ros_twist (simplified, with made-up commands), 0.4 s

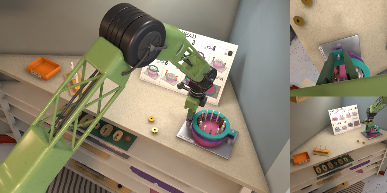R 938 -94 74, 0 0 -100, 98 22 0, 25. Camera 143 -464 1004, 56 45 -70, 66 -75 5

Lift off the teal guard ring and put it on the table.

twist: {linear: {x: 0.000, y: -0.001, z: 0.057}, angular: {x: 0.00, y: 0.00, z: 0.00}}
gripper: {position: 0.014}
